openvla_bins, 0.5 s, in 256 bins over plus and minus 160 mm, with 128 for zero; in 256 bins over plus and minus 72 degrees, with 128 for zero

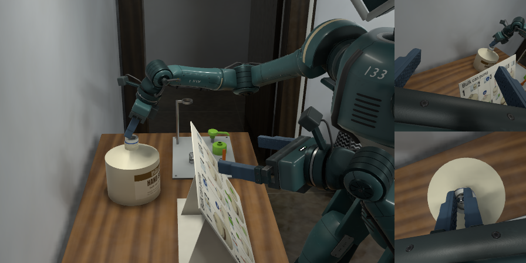R -201 2 1394, -45 78 43, 7 -45 89, 12. L 83 38 796, -77 -10 63, 63 -32 71, 110. Base. Camera 821, 1 -90 -44

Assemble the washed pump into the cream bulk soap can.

128 128 128 128 129 128 55 128 128 128 128 128 128 255 128 128 128
